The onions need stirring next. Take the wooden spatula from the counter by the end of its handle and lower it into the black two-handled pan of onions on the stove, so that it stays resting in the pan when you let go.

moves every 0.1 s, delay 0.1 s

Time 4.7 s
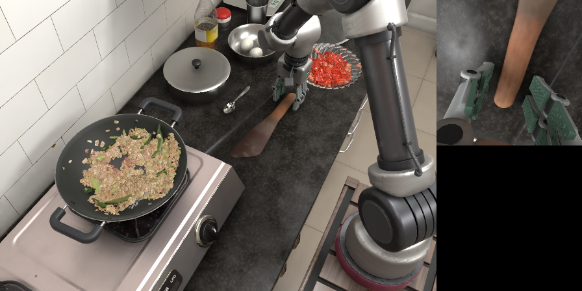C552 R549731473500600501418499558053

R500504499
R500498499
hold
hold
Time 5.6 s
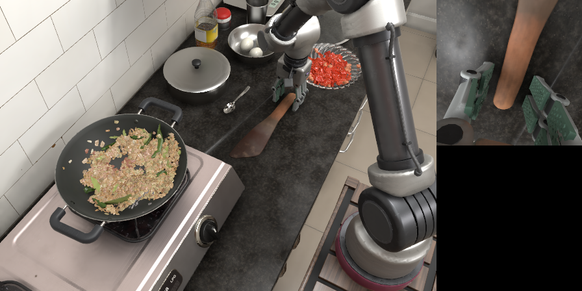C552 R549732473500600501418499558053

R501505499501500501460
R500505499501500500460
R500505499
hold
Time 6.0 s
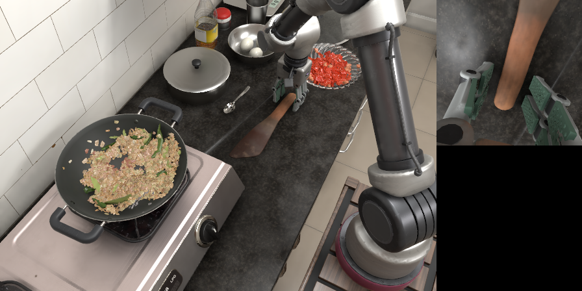C552 R550732473500600500418500558048

R499506499502500501460
R499506500502500501490
R499506500502500501490
R499505500502500501490
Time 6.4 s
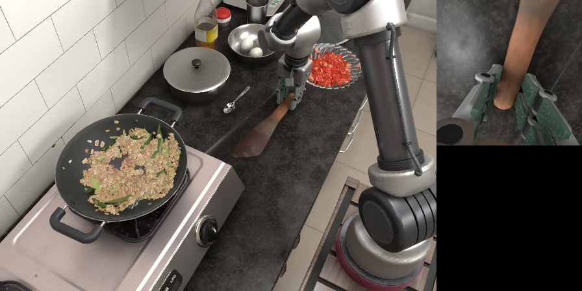C552 R550732473500600500418500557030

R499499500
R499491500
R499480500
R500471498
R500472498
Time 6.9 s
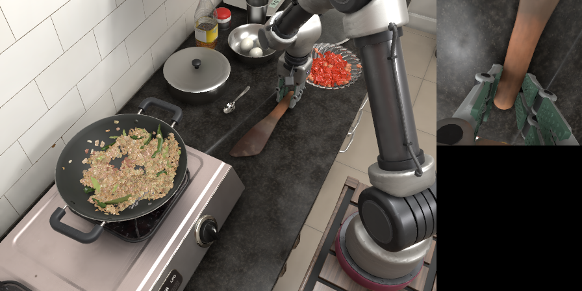C552 R549728473499600502418498557030

R501479499
R500488500
hold
R500498499
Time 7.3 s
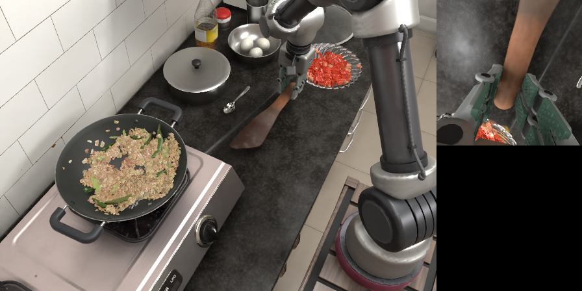C552 R549721473499600502418499557030

R501498498
hold
R500492498
R500483498
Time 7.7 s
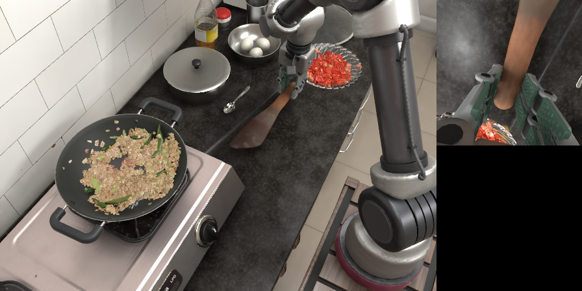C552 R549721473499600502418499557030

R499470497
R498458494
R496448488
R493443480
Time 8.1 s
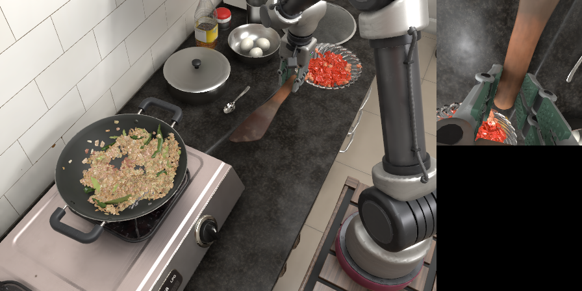C552 R549711472499600502418498557030

R490443473
R486446465
R484451458
R481457453
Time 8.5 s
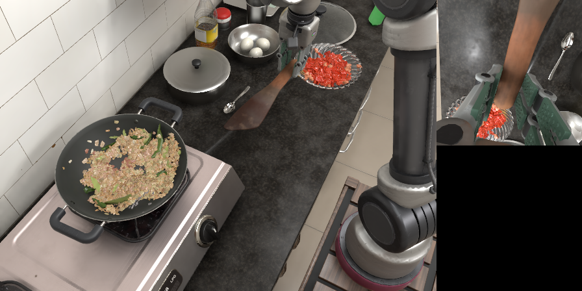C552 R544687461500600503418498558030

R479464449499501501500
R477470446499503501500
R477474443499507500500
R476478441498512500500
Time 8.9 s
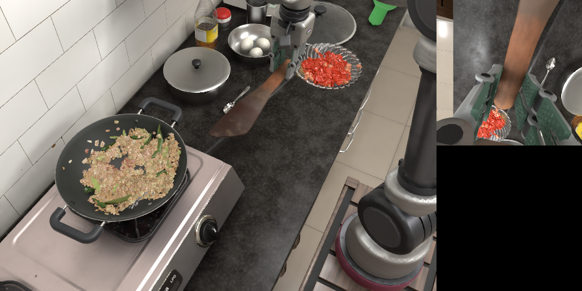C552 R537675444499600503419498559030

R475482441498516501500
R474486440498520501500
R474489440498523501500
R474491441498525501500
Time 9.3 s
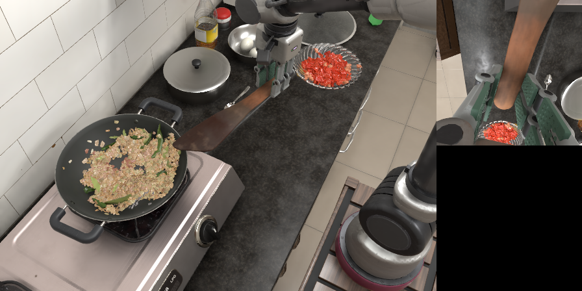C552 R525667418500600503436498577030

R475494443498527501500
R475496446498527501500
R476498449498527501500
R477499451498527500500
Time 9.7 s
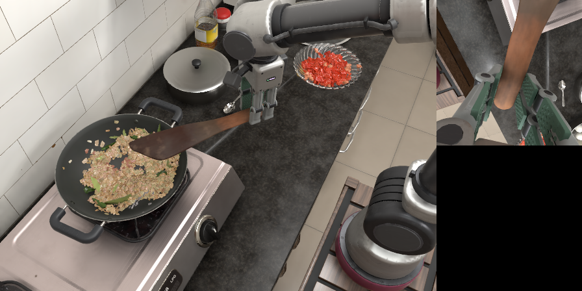C552 R516665399500600502464498593030

R478501453498527499500
R478503455499527497500
R478505457498527494500
R479506458497526492500
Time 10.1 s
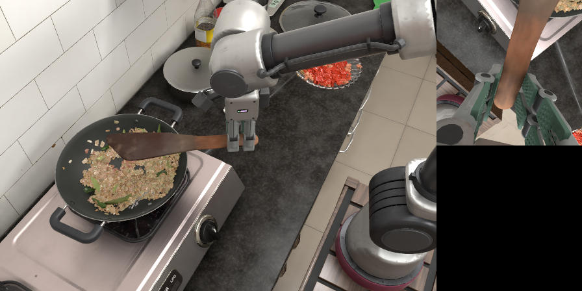C552 R506666379504600501504498600030

R479508462496524490500
R481509466496521490500
R482512472496518490500
R484514478496514491500
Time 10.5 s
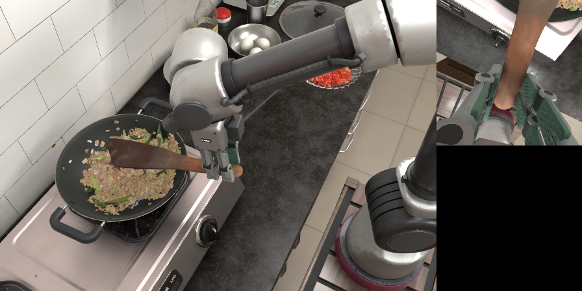C552 R499668366516599495532500595030

R486515485496509493500
R489514492497505496500
R493510497498502498500
hold
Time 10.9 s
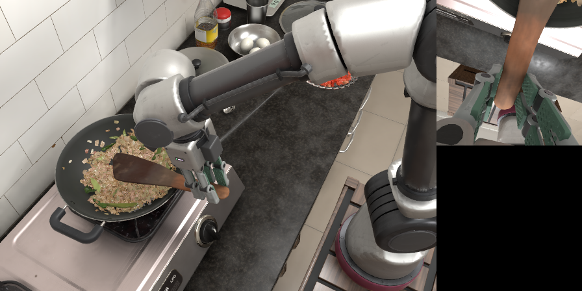C552 R493674360525596488545500589030

hold
hold
hold
hold
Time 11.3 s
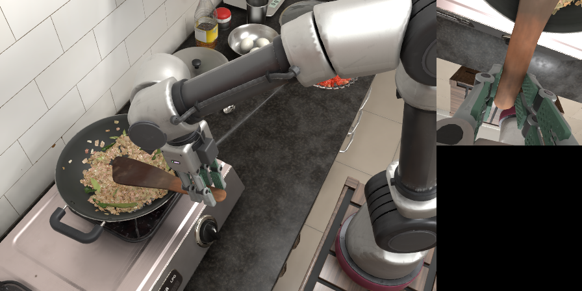C552 R492676360525596487545500589030

hold
hold
R501499500
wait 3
R501500500
R501502500
R501504500501499500500
R501504499
R501503499
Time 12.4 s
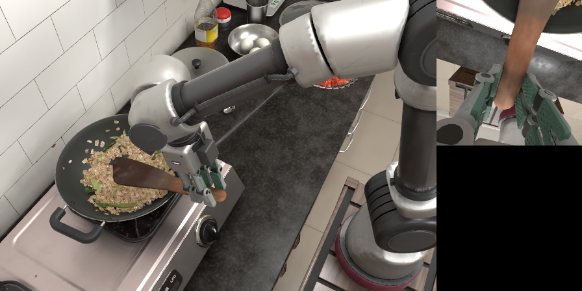C552 R492677360526596488545500589030

R501501499
R501498499
hold
hold
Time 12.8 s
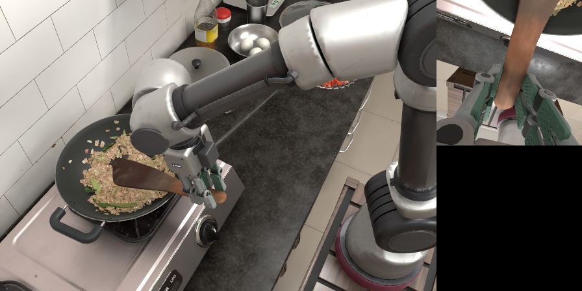C552 R492678360525596488545500589030

R501499500
hold
hold
hold
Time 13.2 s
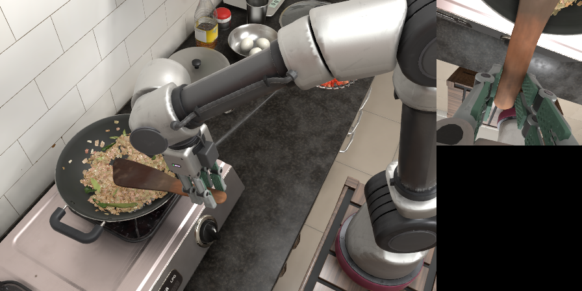C552 R492678360526596488545500590030

R501499499500500500516
hold
hold
hold
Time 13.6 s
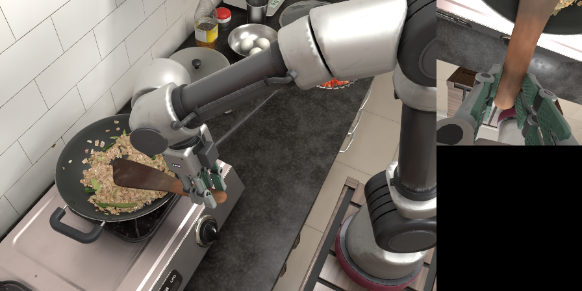C552 R492678360526596488545500589030

hold
hold
R501496500500500501519
R503490499501500502500
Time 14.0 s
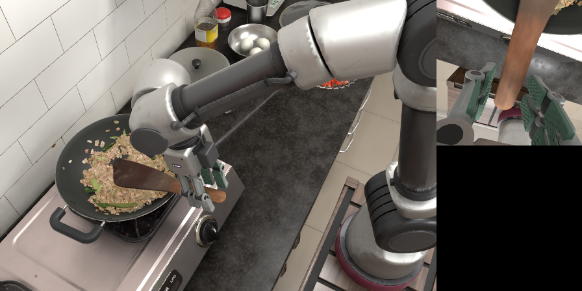C552 R492678360526596488545500589046

R505482498502500505500
R508473496504500507500
R510466495505500509500
R513460493505500511500
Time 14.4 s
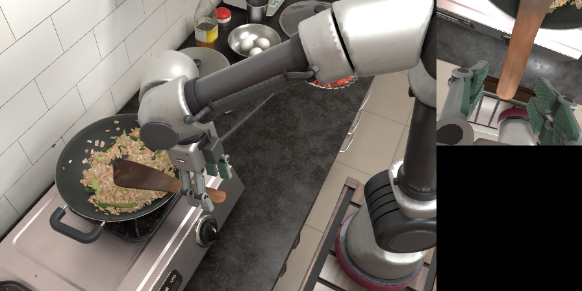C552 R494672359520597490545500589065

R514459493505500511500
R513462494505500510500
R510469495504500508500
R508477495502500506500
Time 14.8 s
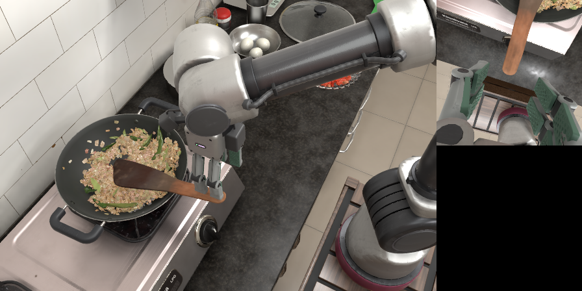C552 R499655356504600498545500589065

R506485497501500503500
R504493498501500501500
hold
hold
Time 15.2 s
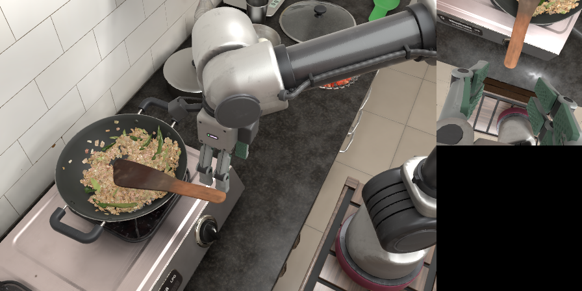C552 R501650356500600500545500589065

hold
hold
hold
hold
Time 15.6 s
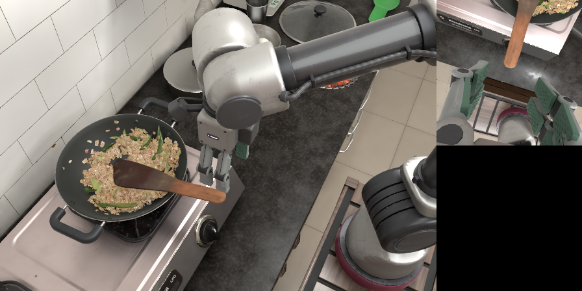C552 R501650356500600500545500589065

hold
hold
hold
hold
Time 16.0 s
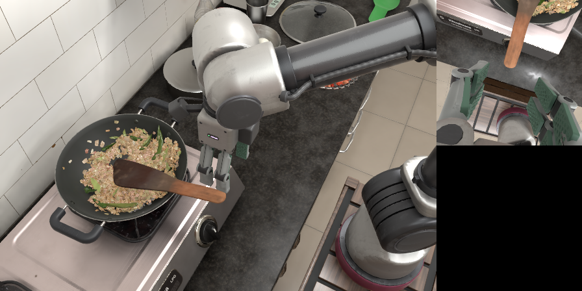C552 R501650356500600500545500589065

done
